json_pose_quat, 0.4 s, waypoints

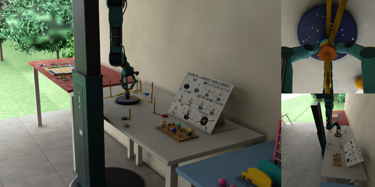R 246 178 101, -1 0 -100, -99 15 1, 37, tips 0 -27 151, 22 13 150, -23 13 151. Base. Camera -878 -1993 769, 47 84 -28, 87 -49 0
{"arm": {"position": [0.246, 0.178, 0.101], "rotation": [0.003, 0.652, -0.758, -0.002], "gripper": 0.037, "thumb": [0.000, -0.027, 0.151], "index": [0.022, 0.013, 0.150], "middle": [-0.023, 0.013, 0.151]}, "base": [0.000, 0.000, 0.000]}

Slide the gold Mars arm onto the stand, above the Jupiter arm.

{"arm": {"position": [0.245, 0.179, 0.114], "gripper": 0.040, "thumb": [0.000, -0.029, 0.152], "index": [0.025, 0.014, 0.151], "middle": [-0.025, 0.015, 0.152]}}
